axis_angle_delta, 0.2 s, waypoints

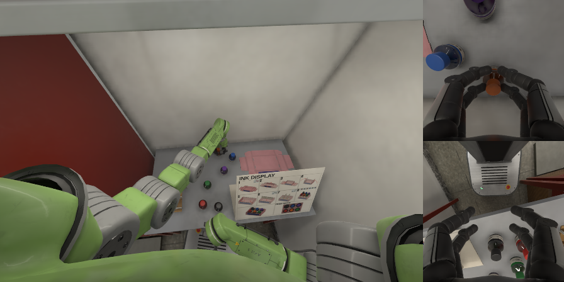R 132 -13 76, 0 0 -100, 1 100 0, 60, tips 18 -38 147, 18 37 147, -18 37 147, -18 -38 147. L 583 23 61, 0 0 -100, -19 98 0, 8, tips 18 14 144, 18 -11 143, -18 -19 146, -18 20 146. Base. Camera 103 9 877, 56 8 -82, 13 -99 0

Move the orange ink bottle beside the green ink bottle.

right position: 0.0 0.0 0.0; rotation: -0.27 0.14 0.95 0.5; gripper: 6.0; thumb: 0.0 0.0 0.0; index: 0.0 0.0 0.0; middle: 0.0 0.0 0.0; ring: 0.0 0.0 0.0
left position: 0.0 0.0 1.5; rotation: 0.04 -1.00 0.01 0.5; gripper: 0.0; thumb: 0.0 -0.4 -0.1; index: 0.0 0.5 -0.2; middle: 0.0 1.6 -0.6; ring: 0.0 -1.6 -0.6
base: 0.0 0.0 0.0
